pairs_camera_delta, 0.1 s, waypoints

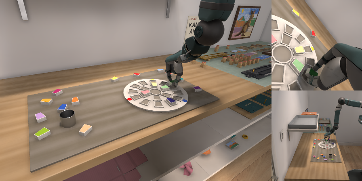R 148 -40 652, 6 83 55, -49 -46 74, 7, tips 15 31 124, 16 62 126, 7 44 67. Base. Camera 318, 4 -88 -48

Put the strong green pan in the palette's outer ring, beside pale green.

position x=+1 y=+6 z=+4 rotation rx=-0.7 ry=+1.0 rz=+2.2 grip=-7 thumb thumb_x=+1 thumb_y=+5 thumb_z=-1 index index_x=+1 index_y=-5 index_z=-1 middle middle_x=+0 middle_y=+0 middle_z=+1 | base forward=+0 left=+0 turn_left=+0.0
